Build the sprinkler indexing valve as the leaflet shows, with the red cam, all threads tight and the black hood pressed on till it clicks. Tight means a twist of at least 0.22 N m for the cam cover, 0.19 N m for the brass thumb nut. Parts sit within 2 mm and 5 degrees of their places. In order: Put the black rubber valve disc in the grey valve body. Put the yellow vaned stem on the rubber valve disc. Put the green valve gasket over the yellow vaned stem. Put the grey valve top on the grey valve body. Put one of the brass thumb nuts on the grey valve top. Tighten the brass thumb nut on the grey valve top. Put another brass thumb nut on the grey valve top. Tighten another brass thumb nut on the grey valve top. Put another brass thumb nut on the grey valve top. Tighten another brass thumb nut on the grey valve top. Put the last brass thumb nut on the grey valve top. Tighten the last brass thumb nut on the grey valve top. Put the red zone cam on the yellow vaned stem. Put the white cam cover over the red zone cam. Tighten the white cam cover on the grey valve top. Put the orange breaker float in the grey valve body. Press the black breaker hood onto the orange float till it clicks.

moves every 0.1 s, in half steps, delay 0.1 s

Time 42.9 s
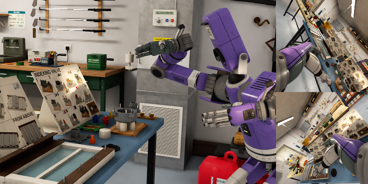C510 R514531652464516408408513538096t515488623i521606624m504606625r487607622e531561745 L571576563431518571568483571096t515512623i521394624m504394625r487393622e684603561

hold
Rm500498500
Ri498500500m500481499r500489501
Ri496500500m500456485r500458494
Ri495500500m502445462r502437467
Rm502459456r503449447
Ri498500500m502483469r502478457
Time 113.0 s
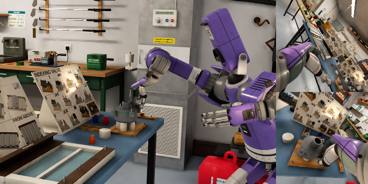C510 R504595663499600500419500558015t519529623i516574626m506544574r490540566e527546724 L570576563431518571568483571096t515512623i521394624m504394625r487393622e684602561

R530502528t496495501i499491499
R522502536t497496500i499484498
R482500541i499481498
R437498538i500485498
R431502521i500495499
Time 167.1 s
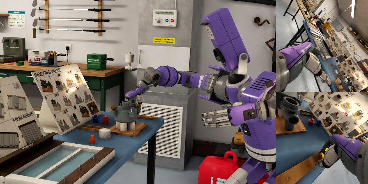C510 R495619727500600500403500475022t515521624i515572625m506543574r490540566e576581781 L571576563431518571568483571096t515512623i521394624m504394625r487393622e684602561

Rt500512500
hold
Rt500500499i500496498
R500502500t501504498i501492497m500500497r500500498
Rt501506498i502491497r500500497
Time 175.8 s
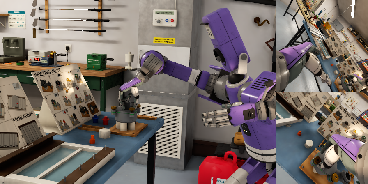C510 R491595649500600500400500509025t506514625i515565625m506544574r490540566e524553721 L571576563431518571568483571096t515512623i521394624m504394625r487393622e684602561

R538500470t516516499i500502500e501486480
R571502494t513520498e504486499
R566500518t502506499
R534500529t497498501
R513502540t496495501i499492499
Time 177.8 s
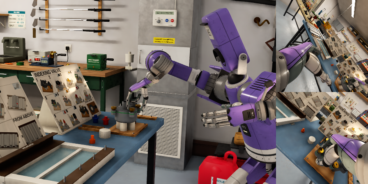C510 R502595650499600500400499509021t516524624i515578626m506544574r490540566e525552724 L570576563431518571569483571096t515512623i521394624m504394625r487393622e684602561

R434502482i499497500
R465502473i500503501
R488500464t505508499i500505501
R502500459t510513500e496490464
R538500472t514517499e501486480
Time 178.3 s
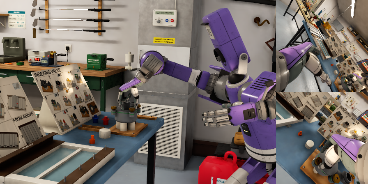C510 R491595647500600500400500509030t504511624i515568625m506544574r490540566e524553720 L571576563431518571569483571096t515512623i521394624m504394625r487393622e684602561

R571500494t512520498e504486499
R566500518t503506499i500501500
R536500529t498498500
R513502540t496495501i499492499
R499502545i498485499
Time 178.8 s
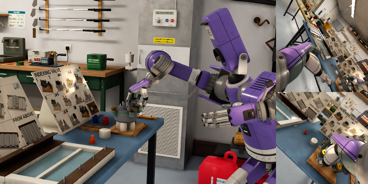C510 R502595645498600499400499508020t518528623i517582626m506544574r490540566e524551720 L571576562431518571568483571096t515512623i521394624m504394625r487393622e684602561

R463500526i499481499
R426500501i500485498
R432502482i500498499e495500478
R465500473i500504500
R488498464
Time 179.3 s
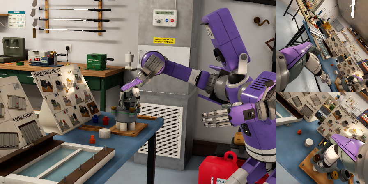C510 R492596650500600500400500509022t510517625i515564624m506544574r490540566e524553723 L571576563431518571568483571096t515512623i521394624m504394625r487393622e684602561

R502500459t511512500
R539500468t516516500
R572500493t514520499
R564500517t504507499
R534498529t498498500
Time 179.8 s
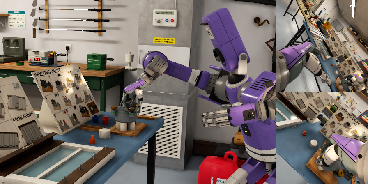C510 R498596643499600500400499509015t518527624i515569625m506544574r490540566e524552717 L570576562431518571568483571096t515512623i521394624m504394625r487393622e684602561

R513502540t496495500e509496533
R500502543t496496501i499485499
R465500527i499481498
R426500501i500486498
R430502483i500496500
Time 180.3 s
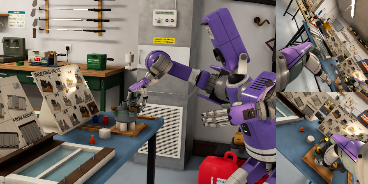C510 R500595651499600499400499509018t515524625i515569625m506544574r490540566e525552725 L571576563431518571569483571096t515512623i521394624m504394625r487393622e684602561

R467502474i500503501
R490498465t506508499i500505501
R502500459t511512499
R538500470t515516499e501484478
R571500494t513520498
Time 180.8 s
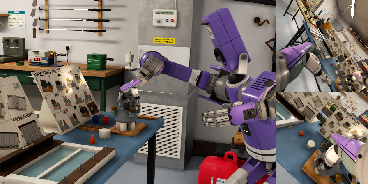C510 R492595645500600500400500508030t508511625i515569625m506544574r490540566e523553718 L571576563431518571568483571096t515512623i521394624m504394625r487393622e684602561

R566500518t503507499
R532500528t498498501
R513502538t496495501i499492499
R502502542i499485498
R463500524t498498500i500481498
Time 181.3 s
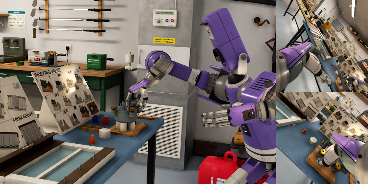C510 R502595648499600500400499509023t517526624i515583626m506544574r490540566e525552722 L570576562431518571568483571096t515512623i521394624m504394625r487393622e684602561

R426500501i501485497
R434502484i500497500
R465500473i500504501e496494474
R488498464t505508500
R499500461t510512500
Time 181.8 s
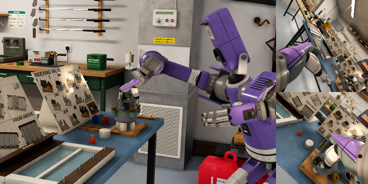C510 R491596649500600500400500509026t506514624i516566625m506544574r490540566e524553721 L571576563431518571568483571096t515512623i521394624m504394625r487393622e684602561

R521500474t515517500
R539500501t514521499i499501500
R532500520t505511498
R513498522t499499500
Rt496495501
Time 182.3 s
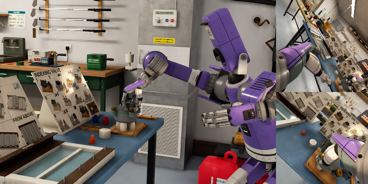C510 R496596646499600500400499509012t520530624i515569625m506544574r490540566e524552719 L571576563431518571568483571096t515512623i521394624m504394625r487393622e684602561

Rt495494501
R500502500
Rt499498500
hold
hold
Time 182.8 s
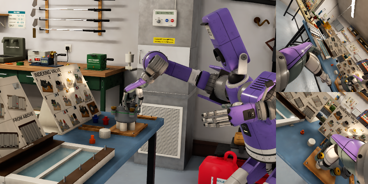C510 R496596647499600500400499509018t515524624i515570625m506544574r490540566e524553721 L571576563431518571568483571096t515512623i521394624m504394625r487393622e684602561

R498500489
R503498480
R521500482
R537500492
R533500510e505490505
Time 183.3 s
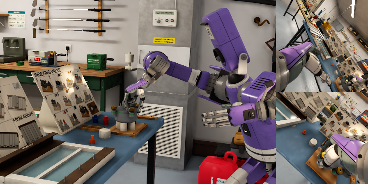C510 R499596644499600500400499509019t515523624i515572626m506544574r490540566e524552718 L571576562431518571568483571096t515512623i521394624m504394625r487393622e684602561

R521500524
R513502538i500488499
R502502542i500483498
R463500524i501479498
R424500498t500501500i501485498
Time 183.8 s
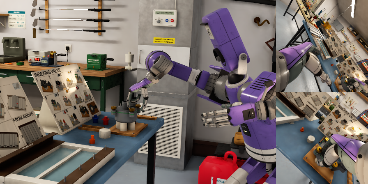C510 R501596651499600499400499509019t515523624i515571625m506544574r490540566e525552724 L571576563431518571569483571096t515512623i521394624m504394625r487393622e684602561

R432502484i500496499
R465502475i499504501
R488500466t505508499i499507501
R501500461t510513499i500506501e496490464
R538500470t514517499e501484478
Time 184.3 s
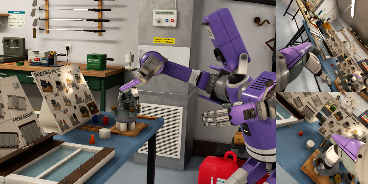C510 R491596646500600500400500508031t504510624i515568625m506544574r490540566e524554720 L571576563431518571569483571096t515512623i521394624m504394625r487393622e684602561

R572500493t513520498
R566502518t504507499
R534498529t498498501
R513502538t496495501i499492499
R500502543i499485499
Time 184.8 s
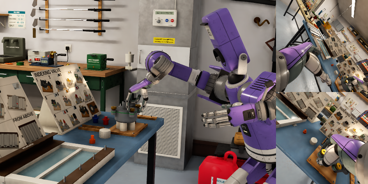C510 R502596646499600499400499508022t517527624i517584626m506544574r490540566e524552720 L570576562431518571568483571096t515512623i521394624m504394625r487393622e684602561

R463500526i499480498
R426500501i500484498e497506495
R432502484i499496499
R467500474i500503500
R488500464t505508500i500506501
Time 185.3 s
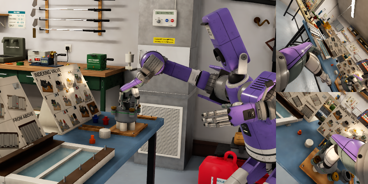C510 R491596649500600500400500509025t509515624i515564624m506544574r490540566e524553723 L571576563431518571568483571096t515512623i521394624m504394625r487393622e684602561

R502500459t510513500
R538500472t514518500
R571502494t511520499e504486499
R564500517t502506499
R534498529t498498500
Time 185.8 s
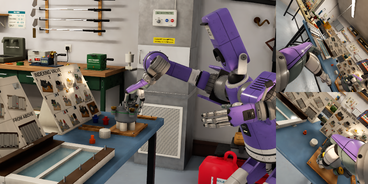C510 R500596644499600499400499509015t519529624i515573626m506544574r490540566e524552717 L571576562431518571568483571096t515512623i521394624m504394625r487393622e684602561

R513502538t496495501i499492499
R500502543i499485498
R463500526i499481498
R426498501i500485498
R432502484i500496500
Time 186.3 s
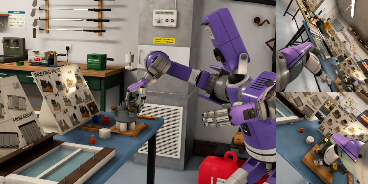C510 R497596651499600499400499509016t515524625i515567625m506544574r490540566e525553725 L571576563431518571569483571096t515512623i521394624m504394625r487393622e684602561

R467502474i500503501
R488500464t506508499i500505501
R502500459t511512499e497488462
R538500470t515516499
R571500494t513520498
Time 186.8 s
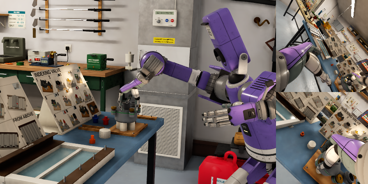C510 R492596644500600500400500509026t512516625i515569626m506544574r490540566e523553718 L571576563431518571568483571096t515512623i521394624m504394625r487393622e684602561

R566500518t503507499
R534498529t498498501
R513502538t496495501
R500502543i499485498
R463500526i499480498
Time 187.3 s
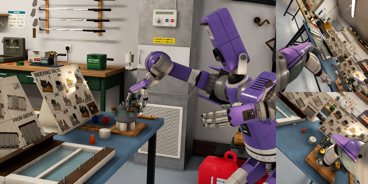C510 R502596649499600499400499509022t516525624i515582626m506544574r490540566e524553722 L570576562431518571568483571096t515512623i521394624m504394625r487393622e684602561

R426498501t499499500i500485497e499504498
R432502482i500497499e496496481
R467500474i500504501e494498472
R488500464t506509500e494498466
R500500459t510513500i500504501
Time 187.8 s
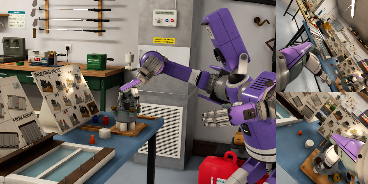C510 R491596648500600500400500509028t505512624i515567625m506544574r490540566e524553722 L571576563431518571568483571096t515512623i521394624m504394625r487393622e684602561

R538500472t514518499
R573500495t511520498
R568500518t502506499
R532498528t498497501
R512502538t496495501i499491499
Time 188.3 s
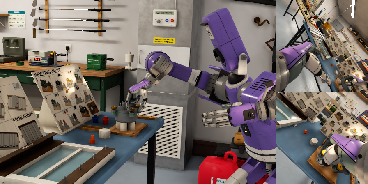C510 R502596644499600499400499508018t518529624i517580626m506544574r490540566e524553718 L571576562431518571568483571096t515512623i521394624m504394625r487393622e684602561

R499502545i497486498
R464500530i497481498e505500522
R427500503i500485498
R432500482i500497500
R465502473i500503501
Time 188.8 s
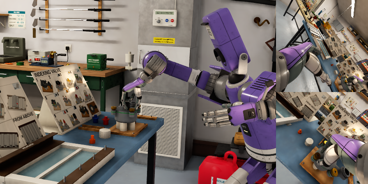C510 R493596650500600500400500509019t513520625i515565625m506544574r490540566e525553724 L571576563431518571568483571096t515512623i521394624m504394625r487393622e684602561

R488500464i500505501
R499500461t511512499
R523500475t517515500
R540500495t522519500
R531500516t512516498
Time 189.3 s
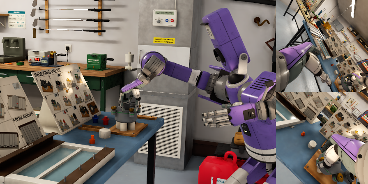C510 R494596644499600500400500509020t516522624i515569626m506544574r490540566e523554718 L571576562431518571568483571096t515512623i521394624m504394625r487393622e684602561

R512500519t500501500
R499500512t495495501
Rt493493501
hold
Rt498498500
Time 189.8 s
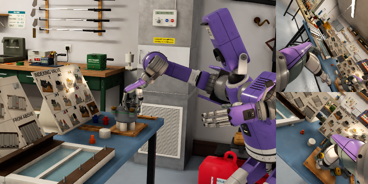C510 R496596647499600500400499509017t516525624i515569626m506544574r490540566e524554721 L571576563431518571568483571096t515512623i521394624m504394625r487393622e684602561

R500500500500494500500e503494505
R500500500500466500500e507500530
R500500500500434500500
R500500502500418500500
R500500502500414500500
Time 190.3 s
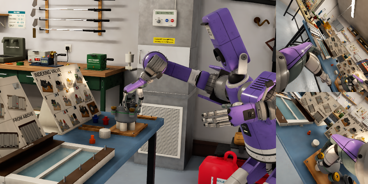C510 R497596647500600500403500478018t515523624i515570626m506544574r490540566e525555726 L571576563431518571568483571096t515512623i521394624m504394625r487393622e684602561

R500500500500414500500
R500500500500418500500e513522542
R498500500498448500500
R498500500498480500500
R500500500
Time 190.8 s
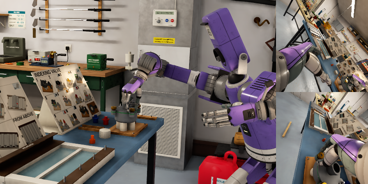C510 R496596647499600500433500426018t515523624i515570626m506544574r490540566e528561738 L571576563431518571568483571096t515512623i521394624m504394625r487393622e684602561

hold
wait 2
Rt500505500i500494500
hold
Rt500505500i500494500
Rt500504500i500498499
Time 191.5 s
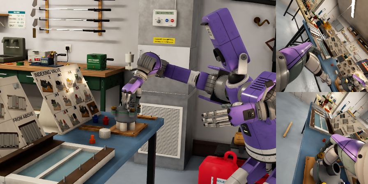C510 R496596647500600500433500425013t515527624i515566626m506544574r490540566e528561738 L571576563431518571568483571096t515512623i521394624m504394625r487393622e684602561

Rt501500500i500497499
Rt502515495i503482494m500500498r500500499
Rt503530488i506468486m500500497r500500497
Rt504540480i508460477m500500497
Ri508461478m500500497r500500497
Ri508461478m500500497r500500497
Rm500500497
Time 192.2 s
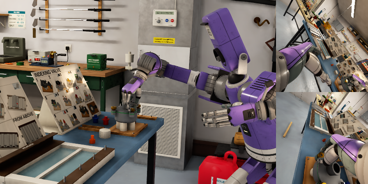C510 R496596647500600500433500426008t515531624i515563625m506544570r490540562e528561738 L571576563431518571568483571096t515512623i521394624m504394625r487393622e684602561

Rt505538481i508460478m500500497r500500497
R500500500
R500500500500506500500m500500497r500501497
R500500500500516500500
R500500500500524500500m500500497r500501498
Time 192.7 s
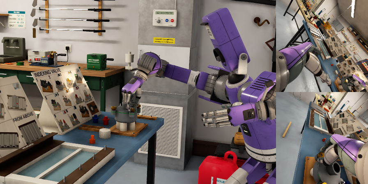C510 R496596647500600500431499428008t515531624i516563625m507544566r490541558e528561738 L571576563431518571568483571096t515512623i521394624m504394625r487393622e684602561

R500500500500528500500
R500500500500530500500m500501498r500501499
R500500500500528500500
R500500500500528500500
R500500502500528500500e498484483
